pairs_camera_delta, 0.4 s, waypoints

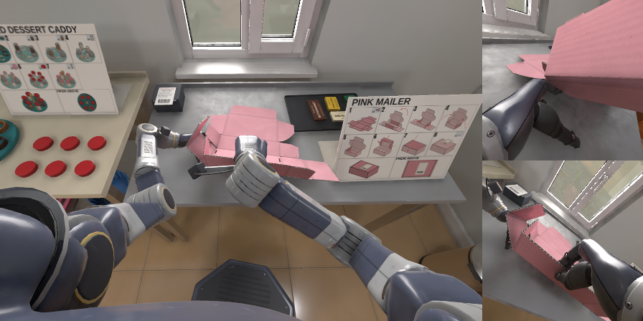R 7 3 566, 1 37 93, 2 -93 37, 0, tips 16 37 124, 23 49 125, 6 48 122, -10 43 56, -22 42 51. L -112 -25 785, 68 69 25, -57 71 -41, 96, tips 15 12 123, 23 -102 126, 6 -106 125, -10 -41 66, -21 -39 59. Base. Head 10 57. Camera 1428, 0 -55 -84

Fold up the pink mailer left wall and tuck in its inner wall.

R: position x=+0 y=+39 z=+39 rotation rx=-5.1 ry=-0.3 rz=+0.3 grip=+1 thumb thumb_x=+3 thumb_y=+36 thumb_z=-19 index index_x=-6 index_y=-18 index_z=-10 middle middle_x=-1 middle_y=-13 middle_z=-8 ring ring_x=+0 ring_y=+0 ring_z=+0 little little_x=+0 little_y=+0 little_z=+0 | L: position x=+0 y=+0 z=+0 rotation rx=+0.2 ry=-0.1 rz=-0.3 grip=-1 thumb thumb_x=+0 thumb_y=+0 thumb_z=+0 index index_x=+1 index_y=-6 index_z=-2 middle middle_x=+0 middle_y=+0 middle_z=+0 ring ring_x=+0 ring_y=+0 ring_z=-1 little little_x=+0 little_y=+0 little_z=-1 | base forward=+0 left=+0 turn_left=-0.1
